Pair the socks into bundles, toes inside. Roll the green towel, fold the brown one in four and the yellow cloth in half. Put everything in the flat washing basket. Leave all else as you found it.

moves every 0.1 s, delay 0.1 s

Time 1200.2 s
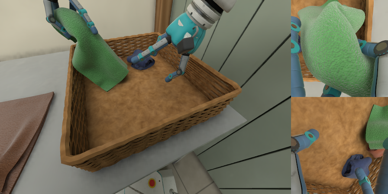C549 R510541319454588515467468589083t500452623i593500611m500548623r405500610e604499293 L447526343513599494455501411007t500534622i575500622m500513618r424500622e399479286 E494549

R498497504493512507500 L500493499499499497500
R498496504493512508500t500496500m500504500 L500493499499499497500
R498495504493511508500t500498500 L500492499499499497500
R498496504493511508500t500497500m500504500 L500492499499499497500
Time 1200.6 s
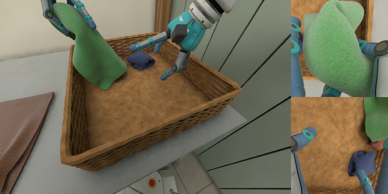C549 R509540321447583514489477597092t500447623i593500611m500552623r405500610e606503289 L447523343518598492455501411007t500534622i575500622m500513618r424500622e399478286 E494549

R496495505493512508500 L500493498498499497500
R496495505492512508500t500496500m500504500 L500493498498499497500
R496494506492511508500 L500492499499499497500
R496494506493511507500t500496500m500504500 L500492499499499497500
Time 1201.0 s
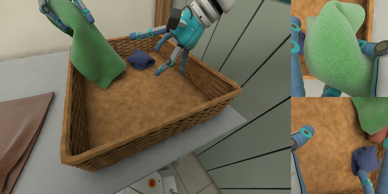C549 R507538324439578514509489599099t500444623i593500611m500556623r405500610e606506287 L447521343522597490456501410007t500534622i575500622m500513618r424500622e399477286 E494549

R495494506493512507500t500498500 L500493499499499497500
R496496504495510506500 L500494499499499498500
R498497501
hold
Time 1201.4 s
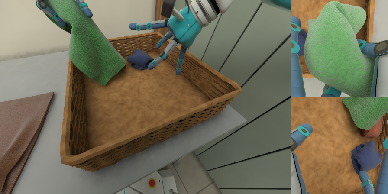C549 R505537326435575517522498597104t500442623i593500611m500559623r405500610e605508286 L447519343525596489456501410007t500534622i575500622m500513618r424500622e398477286 E494549

R500498499500500500500
R500499499
hold
hold
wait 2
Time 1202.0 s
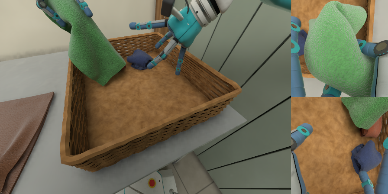C549 R505537326435575516522498597104t500442623i593500611m500559623r405500610e605508286 L447519343525596489456501410007t500534622i575500622m500513618r424500622e398477286 E494549

hold
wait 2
R497498500503500504500t500499500 L503495497
R493498500506501508500m500501500 L507492496
R491498500508502510500 L509490495
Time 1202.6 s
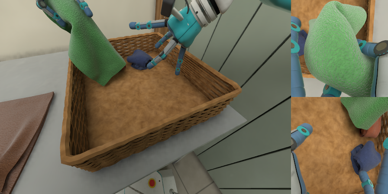C549 R505537326434573518522497597104t500442623i593500611m500559623r405500610e605509286 L447519342525596488456501410007t500534622i575500622m500513618r424500622e399477286 E494549

R492498500508503510500t500499500m500501500 L509490494
R492499501508503509500 L508490495
R491499501508502510500t500499500m500501500 L508490495
R491498500508502510500 L509490495
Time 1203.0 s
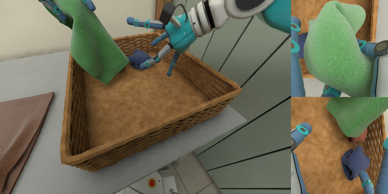C549 R500536327424558529527488595106t500440623i593500611m500560623r405500610e605517279 L451514340525596489456501410007t500534622i575500622m500513618r424500622e399475287 E494549

R492498500507502509500t500499500m500502500 L509490495
R492499500507502509500 L509490495
R492500501508502510500t500499500 L509490494
R491499501508502510500 L509490494
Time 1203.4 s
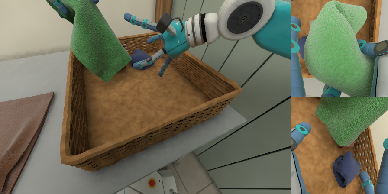C549 R497536328418543537532482593108t500439623i593500611m500561624r405500610e603524273 L455511338525596489456501410007t500534622i575500622m500513618r424500622e400474287 E494549

R492498500507502509500 L508491495
R495498500504502505500 L505494497
R499499499502501502500
hold
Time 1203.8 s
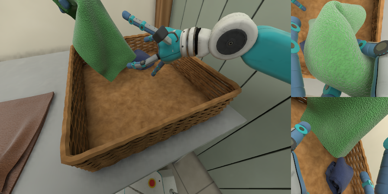C549 R494535329415531542537478590109t500439623i593500611m500561624r405500610e601527269 L458508337525596488456501410007t500534622i575500622m500513618r424500622e401473288 E494549

R500499499
hold
hold
hold
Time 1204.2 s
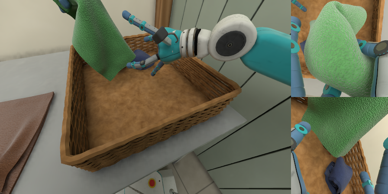C549 R494535329415531542537478590109t500439623i593500611m500561624r405500610e601528269 L458508337525596488456501410007t500534622i575500622m500513618r424500622e401473288 E494549

R499499499 Lm500524475
hold
hold
R500498499
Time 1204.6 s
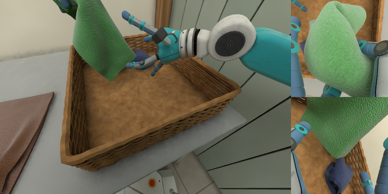C549 R493535329415531542537478590109t500439623i593500611m500561624r405500610e601528269 L458508337525596488456501410007t500534622i575500622m500514618r424500622e401473288 E494549

hold
R498498501500499501500t500499500m500501500 L500496499
R493498505501499503500 L500492499
R490498507502499505500t500498500m500502500 L500490499
R488499507503499506500 L500490499
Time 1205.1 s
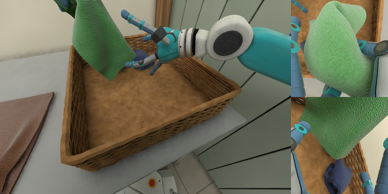C549 R492535330414529542536479591111t500438623i593500611m500562624r405500610e600527270 L458507337525596488456501410007t500534622i575500622m500514618r424500622e401473288 E494549

R489499507503499506500 L500491499
R489499507503498506500 L500493499
R489499506 L500495499
R489499506
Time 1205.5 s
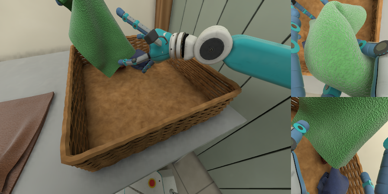C549 R487535333411519541536478591113t500437623i593500611m500563624r405500610e597526274 L458504337525596489456501410007t500534622i575500622m500514618r424500622e401471288 E494549

R488500505500500501500
R489500505
R489501505
R488501504
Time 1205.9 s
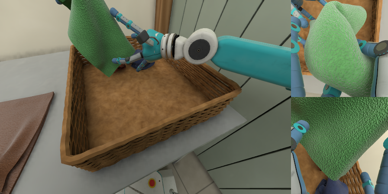C549 R481536336410518540536479591113t500437623i593500611m500563624r405500610e591525278 L458504337525596489456501410007t500534622i575500622m500514618r424500622e401471288 E494549

R489501503t500501500i502500498m500499500
R489502503
R491501503
Ri502500498
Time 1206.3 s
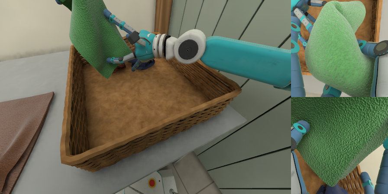C549 R477537338410518540536479591112t500437623i593500611m500563624r405500610e588525279 L458504337525596489456501410007t500534622i575500622m500514618r424500622e401471288 E494549

hold
R501499499t500503500i504500497m500498500r499500499
Rt500505501m500494501
Rt500502500m500498500
